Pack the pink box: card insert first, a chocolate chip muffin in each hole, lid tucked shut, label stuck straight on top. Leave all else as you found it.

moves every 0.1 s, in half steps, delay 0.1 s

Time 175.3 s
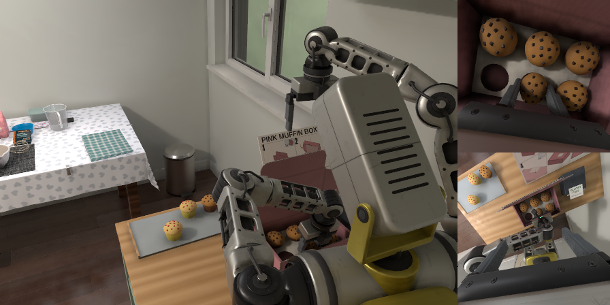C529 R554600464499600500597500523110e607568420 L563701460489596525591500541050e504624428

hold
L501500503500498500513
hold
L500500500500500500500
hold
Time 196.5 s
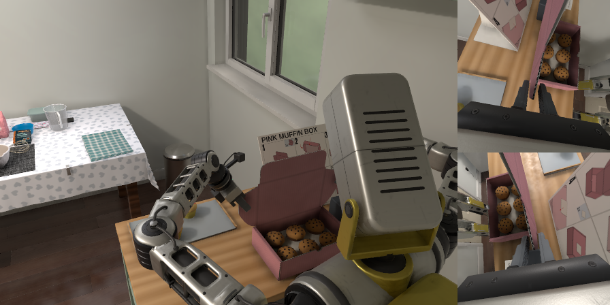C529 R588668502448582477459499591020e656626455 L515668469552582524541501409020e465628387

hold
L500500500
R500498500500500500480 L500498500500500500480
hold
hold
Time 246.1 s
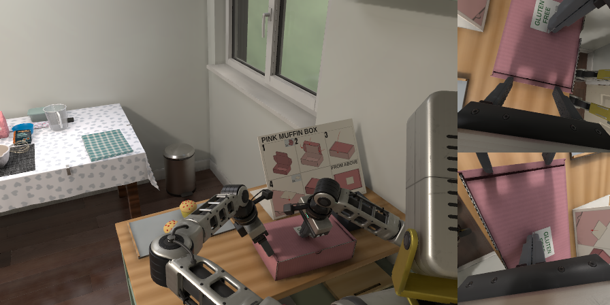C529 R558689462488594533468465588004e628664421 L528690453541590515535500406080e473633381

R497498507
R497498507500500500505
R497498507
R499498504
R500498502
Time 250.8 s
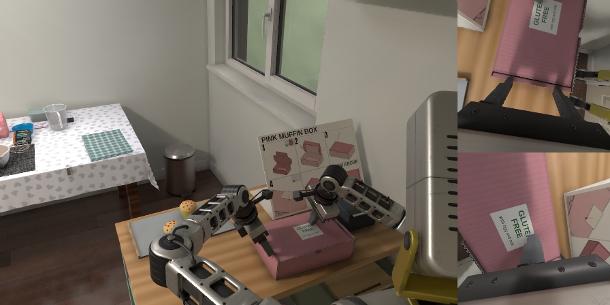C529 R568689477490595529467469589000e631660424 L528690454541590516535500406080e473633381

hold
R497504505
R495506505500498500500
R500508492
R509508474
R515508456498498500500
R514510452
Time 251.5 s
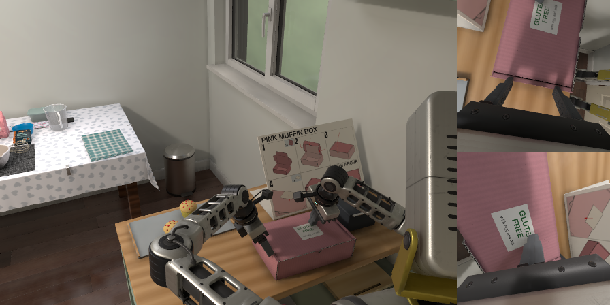C529 R568689475489595530467468589000e632661423 L528690454541590516535501406080e473633381

R497508460
R480508472
R471508498
R471506527
R471506547
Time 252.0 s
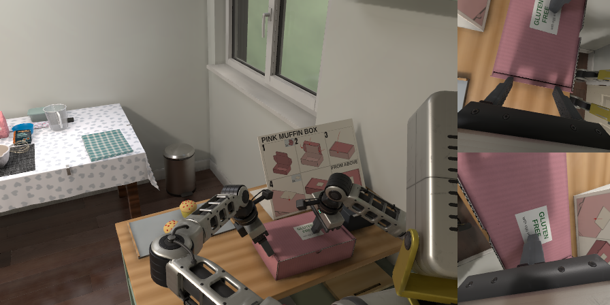C529 R568690467489595530466468589000e634663422 L528690454541590516535501406080e473633381

R474506551
R469506527
R463506500
R476506474
R497508460
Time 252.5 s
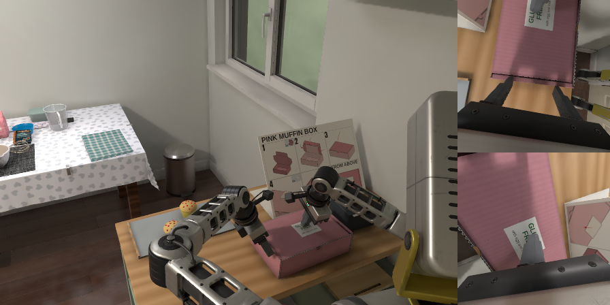C529 R562690475490595529466469589000e625659423 L527691454540590518535503406080e472633381

R514508452
R512508452
R491508469
R472506492
R465506518
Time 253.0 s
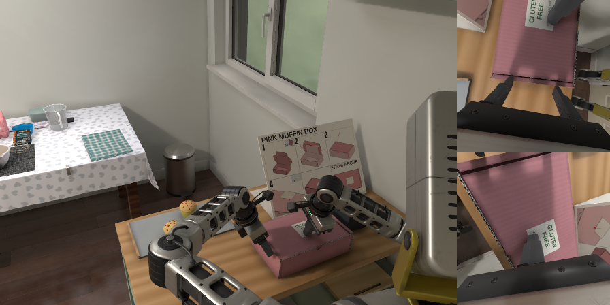C529 R562690465489595530466468589000e629664422 L527691454540590518535503406080e472633381

R470506539
R478504550
R481504547
R488504529
R495506513
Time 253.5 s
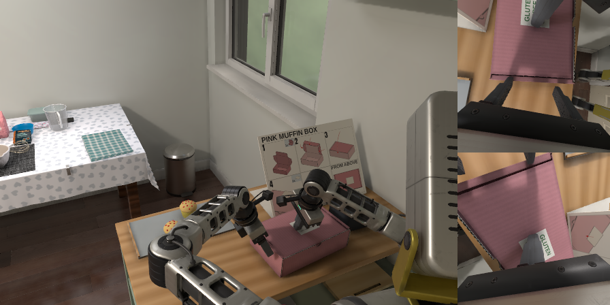C529 R555690472489595528465470589000e621659423 L527691454540590518535504407081e472633381

hold
hold
R499490506 L503506493
R504472507502500500535 L500488492492502502506
R520448508 L488460480
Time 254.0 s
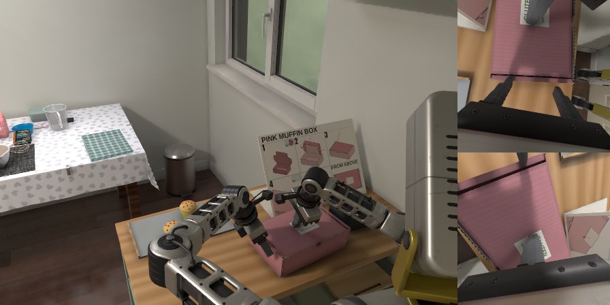C529 R554688473489595528466470589000e620658423 L527690454540590517535502406083e472633381

R541434510500500500540 L473436469496500499509e472466475
R554430513500502502540 L461430459e465462460
R559436516500502500540 L456436458498500500504
R548452514500500500533 L462452465
R533470509 L477468476
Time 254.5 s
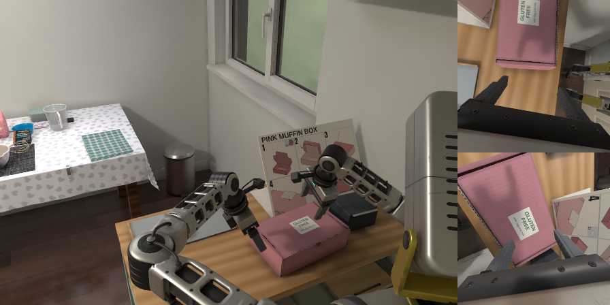C529 R565673476489595529466469589080e626652427 L520676446539591515535501406100e466626373

R515486505 L490486490
hold
hold
R500502500 L500500500
hold
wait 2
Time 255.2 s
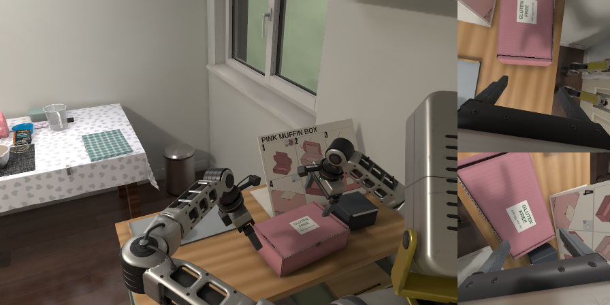C529 R569669478489595529466469589100e629650427 L516672443539591515535500406100e463624370

R502502498 L498500500
hold
hold
hold
hold
hold
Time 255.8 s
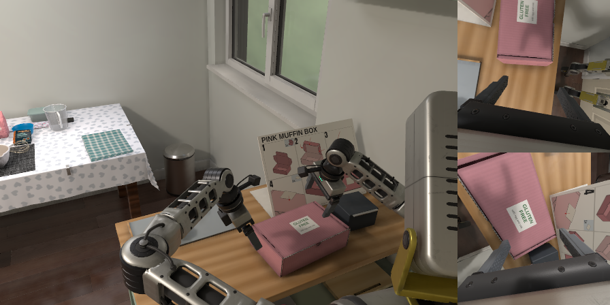C529 R569669477489595529466469589100e629650427 L516672443539591515535500406100e463624370

hold
hold
hold
hold
hold
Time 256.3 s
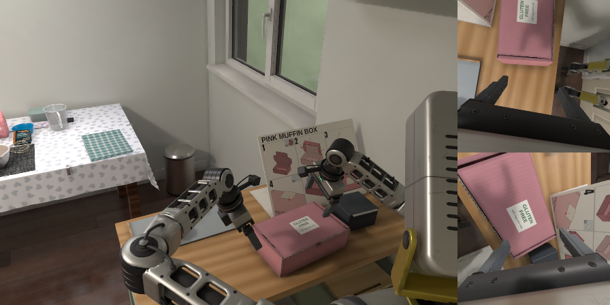C529 R569669477489595529466469589100e629650427 L516672443539591515535500406100e463624370

done
